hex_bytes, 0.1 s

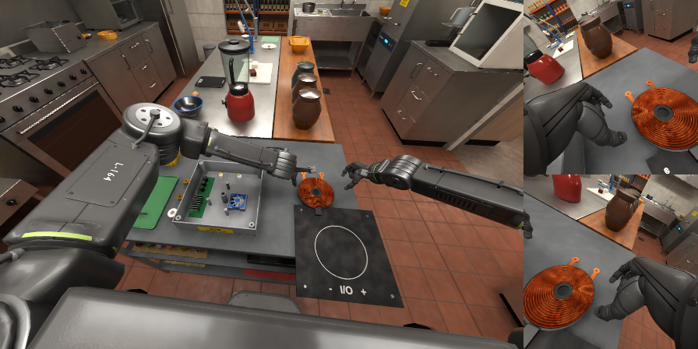R 305 513 378, -29 96 0, 11 3 99, 31, tips 12 9 105, 13 70 105, 5 36 62, -8 34 55, -18 33 50. L 121 514 393, 29 96 -5, -6 -4 -100, 31, tips 12 -9 104, 13 -70 106, 5 -36 63, -9 -34 56, -18 -33 50. Base. Head 6 51. Camera 623, 0 78 62, 100 0 0

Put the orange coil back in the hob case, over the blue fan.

7F780180B8008008009C78008008008008008008008008008008008008008008008007FF8138008008009CB800800800800800800800800800800800800800800800800800800800800
